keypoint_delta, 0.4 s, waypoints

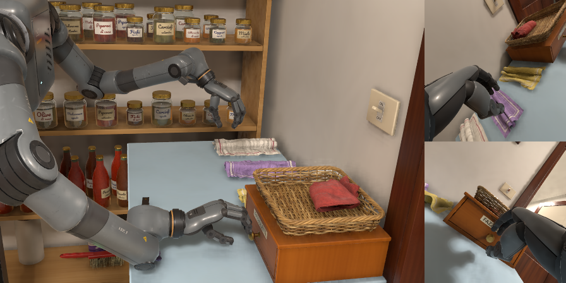R 79 576 915, 75 65 14, 64 -76 14, 36, tips 17 20 123, 26 73 125, 6 73 124, -15 74 121. L 64 448 1322, 13 99 -5, -95 14 29, 32, tips 17 -22 123, 26 -71 125, 6 -71 124, -15 -71 121. Base. Camera 630, 1 36 93, 100 -4 0

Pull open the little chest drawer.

R517508502499501502504493502t500501500i500499500m500499500r500499500 L500501501505499497497500501t500500500i500500500m500499500r500499500 B500500499
